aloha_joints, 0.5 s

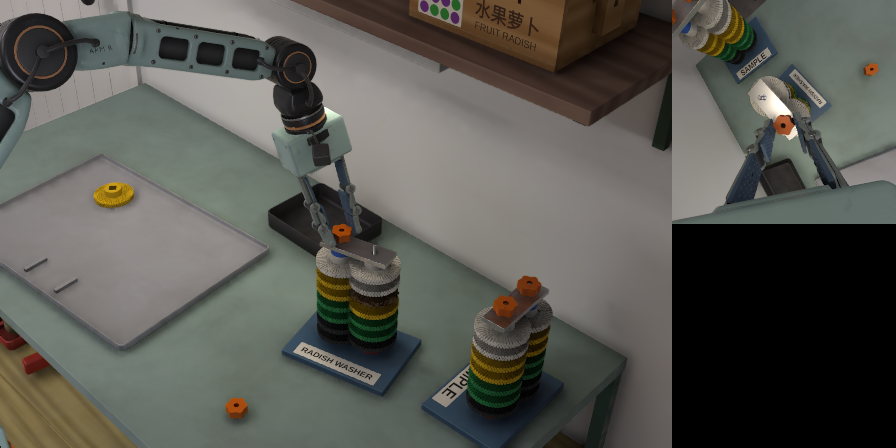R joints -16 48 -34 70 13 58 92, 673 -105 239, 14 -25 -96, -95 23 -20, 34. Torso joints 424. Base. Camera -165 -939 1116, 57 57 -59, 71 -70 0
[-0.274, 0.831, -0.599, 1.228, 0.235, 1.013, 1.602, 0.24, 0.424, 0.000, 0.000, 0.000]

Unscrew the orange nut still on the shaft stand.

[-0.186, 0.752, -0.455, 1.314, 0.172, 0.898, 1.113, 0.22, 0.424, 0.000, 0.000, 0.000]
